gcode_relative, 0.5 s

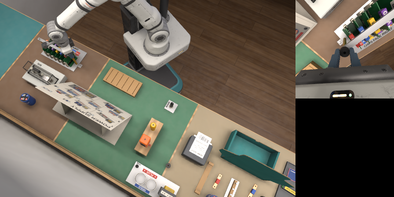R -122 -468 946, 0 0 -100, -99 15 0, 25. Base. Camera 647 -480 2080, -25 18 -95, 58 82 0

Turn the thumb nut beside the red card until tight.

G91 G1 X0.0 Y0.0 Z-0.1 A0.4 B-0.3 C-64.5 S19.0
